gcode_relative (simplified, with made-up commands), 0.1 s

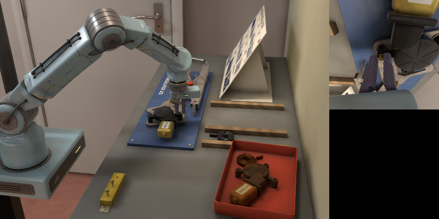R 533 279 53, 0 0 -100, -95 -31 0, 12. Base. Camera 768 -1007 727, -19 87 -46, 98 20 -4

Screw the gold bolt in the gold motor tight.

G91 G1 X0.4 Y0.2 Z0.0 A0.0 B0.0 C3.9 S12.4
